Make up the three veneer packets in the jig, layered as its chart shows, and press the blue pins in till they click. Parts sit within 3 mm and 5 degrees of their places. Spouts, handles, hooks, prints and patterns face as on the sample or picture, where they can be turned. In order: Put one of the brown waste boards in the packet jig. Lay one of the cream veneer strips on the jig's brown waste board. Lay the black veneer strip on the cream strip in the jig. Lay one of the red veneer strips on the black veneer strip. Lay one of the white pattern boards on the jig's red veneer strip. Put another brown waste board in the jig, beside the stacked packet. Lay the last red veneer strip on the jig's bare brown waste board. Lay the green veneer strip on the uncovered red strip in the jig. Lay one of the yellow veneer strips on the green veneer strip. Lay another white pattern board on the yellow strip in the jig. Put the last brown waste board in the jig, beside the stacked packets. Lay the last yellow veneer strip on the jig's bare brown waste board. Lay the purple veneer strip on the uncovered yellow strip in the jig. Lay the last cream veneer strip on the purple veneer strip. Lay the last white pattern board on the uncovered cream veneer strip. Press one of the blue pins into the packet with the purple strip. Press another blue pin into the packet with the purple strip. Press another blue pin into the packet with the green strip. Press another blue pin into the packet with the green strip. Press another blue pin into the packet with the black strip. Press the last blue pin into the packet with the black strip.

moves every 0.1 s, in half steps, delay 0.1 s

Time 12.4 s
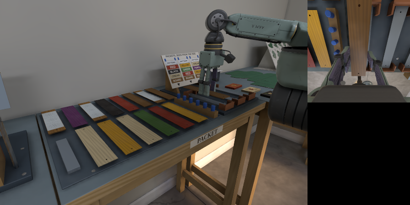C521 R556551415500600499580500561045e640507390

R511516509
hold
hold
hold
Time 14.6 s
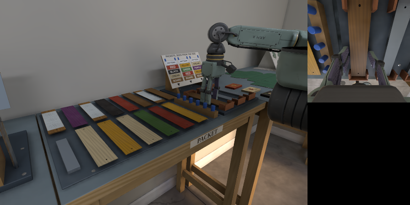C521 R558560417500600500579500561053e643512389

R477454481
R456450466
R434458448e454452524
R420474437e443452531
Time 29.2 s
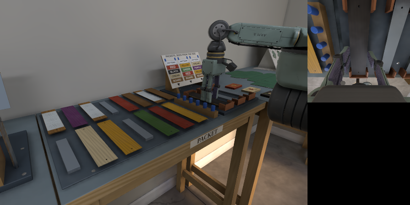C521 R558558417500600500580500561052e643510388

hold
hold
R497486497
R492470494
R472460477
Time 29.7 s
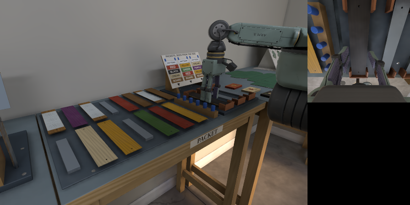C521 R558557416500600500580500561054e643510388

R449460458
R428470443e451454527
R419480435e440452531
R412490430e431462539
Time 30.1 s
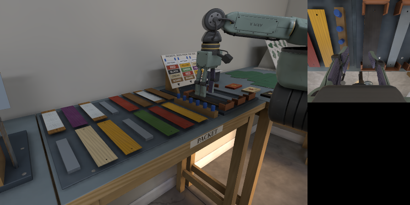C521 R547549407500600500580500561054e633500393

R412498430e420492556
R411504429e412496557
R414510432e406502554
R420520434e404510550
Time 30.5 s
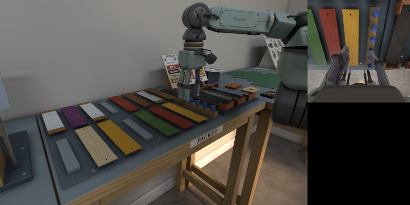C521 R531548394500600500580499560054e620498402

R434528445e418508536
R455532463
R477528481
R492518494
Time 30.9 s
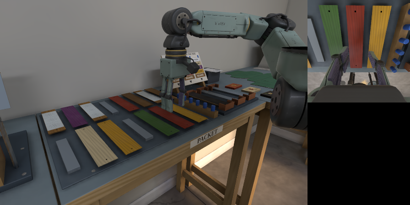C521 R516553383501600500580499561054e602498409

hold
hold
hold
hold
hold
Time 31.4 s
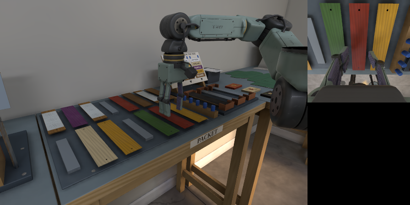C521 R515556382500600500580500561054e601499410

R502500501
hold
hold
hold
R500518500
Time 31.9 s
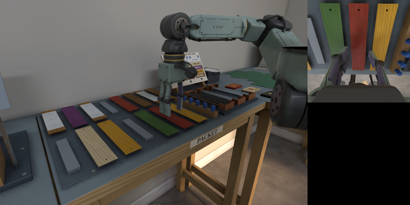C521 R516556382500600500580500561054e602499410

R501534498
R501532498
R500516500500500500486
R499506502
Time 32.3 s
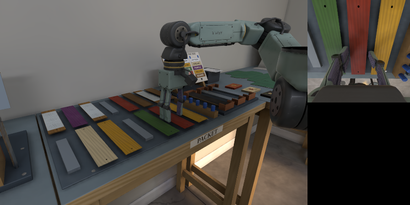C521 R516561382500600500580500561054e601501411

hold
hold
hold
hold
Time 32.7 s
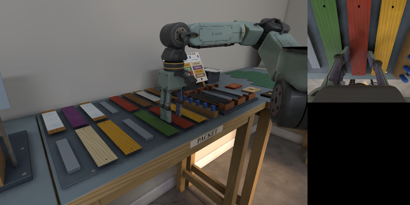C521 R516561382500600500580500561046e601501411

hold
R500486500
R505470504
R522452518
R543444536
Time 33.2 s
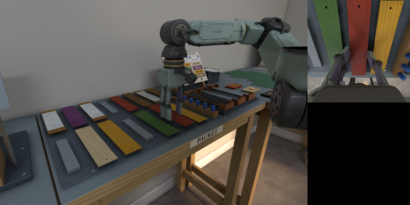C521 R516557383500600500579500561045e604500410

R565454553
R579470565
R586484571e592530464
R588494570e584530461
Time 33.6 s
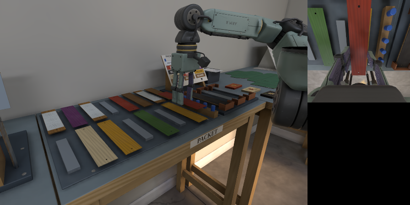C521 R528549392499600500580501561045e617503406

R589500571e583516449
R588506573e577502442
R583512569e566510448
R571516559e550506455
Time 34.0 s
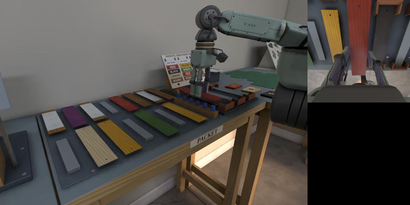C521 R547549408500600499580501561045e634507395

R551522542e535492461
R529520524e520490475
R511512509e508498491
R503506503
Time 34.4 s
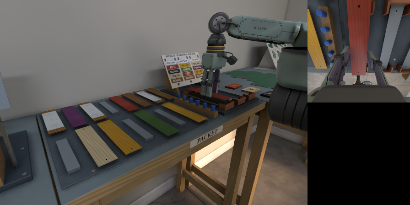C521 R558552416500600500580500561045e642507388

hold
hold
hold
hold
R497512500
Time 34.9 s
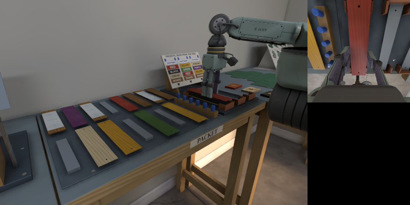C521 R559553417500600500580500561045e643507387

R497524500
R500524500
R501516498502502501510
R500506500502502501508
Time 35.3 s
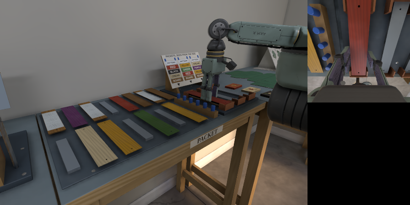C521 R558557417500600500580500560045e643509388

R500502500500500500500
hold
hold
R500500500
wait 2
R497486500
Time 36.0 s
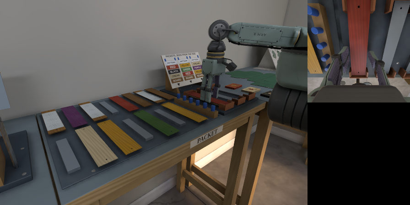C521 R558558417500600500580500560054e643510388

R490472502
R465462510
R439462517
R416470524
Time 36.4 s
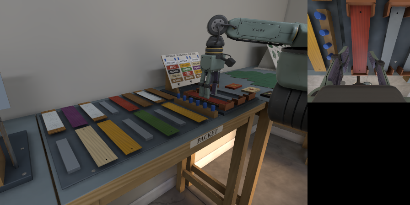C521 R555553418500600500580500560054e640507390

R402480528
R396490531e406474554
R396496531e405480549
R394500531e402488546
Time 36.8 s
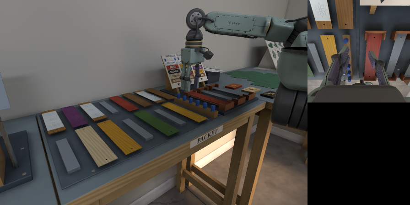C521 R536548423500600500580500560054e622501402

R395504530e402496541
R396508531e402500533
R399512531
R405522528
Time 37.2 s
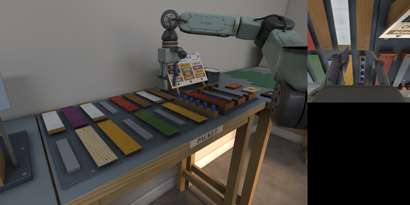C521 R511548431500600500580500560054e596500412

R418530523
R445534517
R474530510
R493518505
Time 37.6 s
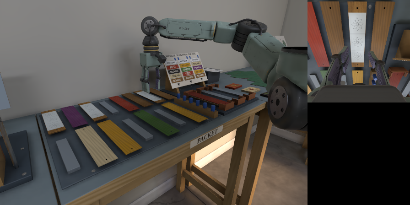C521 R497553434500600500580500560054e584502415

hold
hold
hold
R501518498
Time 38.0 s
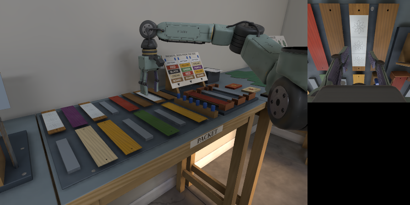C521 R496556435500600500580500560054e584503415

R501534498
R501532498
R500518500500498500486
hold
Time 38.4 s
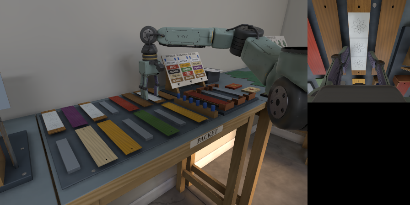C521 R496561435500600500580500560054e584506416

R499502502
hold
hold
hold
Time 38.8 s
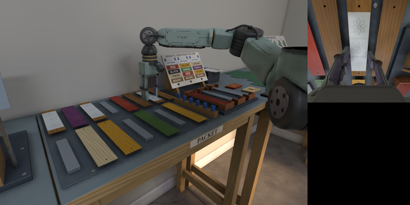C521 R496561435500600500579500561046e584506416

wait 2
R501486498
R507470495
R525452482
R548446467
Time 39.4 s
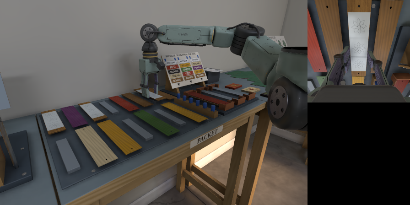C521 R497557434500600501579500561045e585505415

R572454453
R586470444
R595482441e598484467
R600490445e599490462
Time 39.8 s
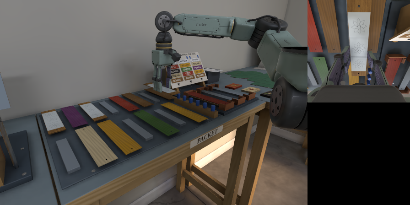C521 R512549424499600501579500561045e599500411

R602496455e601502459
R610502464e603512453
R613504476e600520448
R613506489e596526444
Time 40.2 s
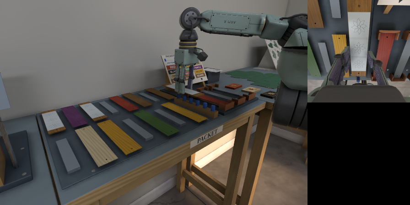C521 R537548415499600501579500561045e626500399

R607512503e588530443
R594516512
R567520514
R538520508
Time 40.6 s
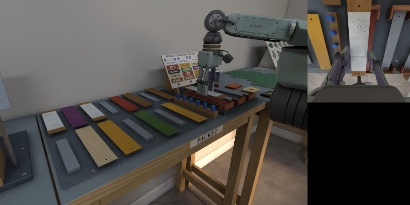C521 R555551416499600500579500561045e639505390

R515514504
hold
hold
R500500500
R500502500
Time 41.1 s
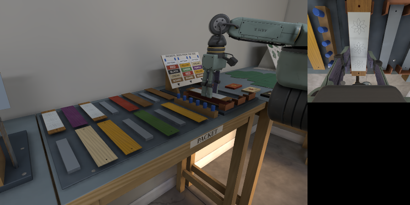C521 R558553417500600500579500561045e643508388

R500512500
R500522500500502500500
R500522500
R500514500500500500510
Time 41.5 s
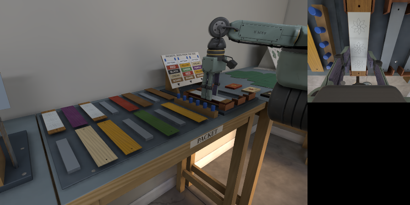C521 R558556417500600500580500560045e643509388

R500506500500500500508
hold
hold
hold
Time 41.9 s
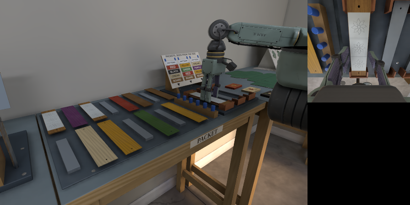C521 R558557417500600500580500560054e643510388

hold
R497484500
R489470504
R462460518
R432462532
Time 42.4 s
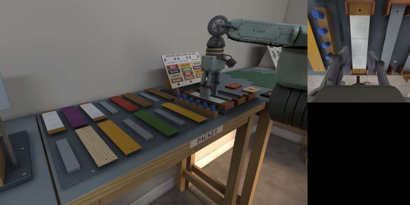C521 R557553417500600500580500560054e642509389

R409472541e415466559
R397486547e406472560
R394498550
R394506550
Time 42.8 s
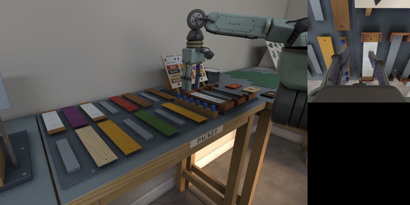C521 R537548426500600500580500560054e625502400

R401518545
R413528540
R441534527
R473534514
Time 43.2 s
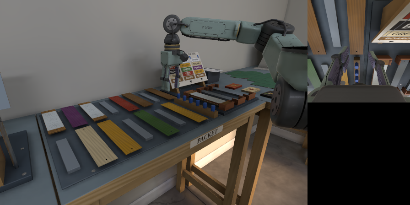C521 R517553436501600500580500560054e603503412

R491522505
hold
hold
hold
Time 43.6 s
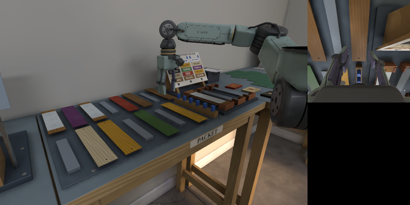C521 R515556436500600500580500560054e602505412

R503518500
R500536500499500502500
R500534500
R500520500500500500496
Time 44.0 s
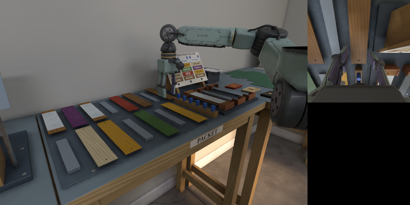C521 R516560436499600500580501560054e603507413

R498508499
R494502501
R492500506
R490500512500500500490
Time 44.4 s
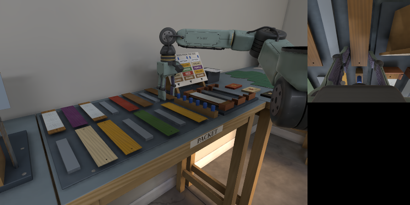C521 R515562436500600500580500560050e602508413

R491500511
R495500506
hold
hold
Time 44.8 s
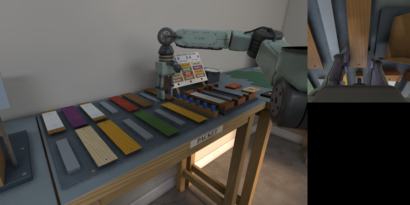C521 R514562438500600500580500560045e600508414

R500486500
R503468497
R511446483
R525436466
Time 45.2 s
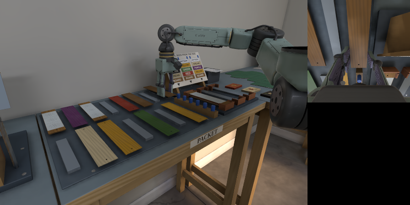C521 R514558438500600500580500560045e600507413

R543448442
R555470424e564474467
R563488414
R567496413
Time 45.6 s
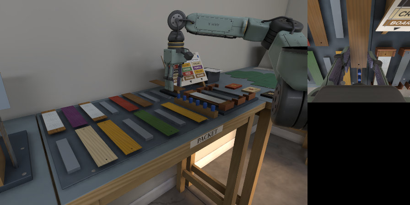C521 R523548425499600501580500560045e610501408

R575500419
R584502429
R593502450
R602502470e590522435
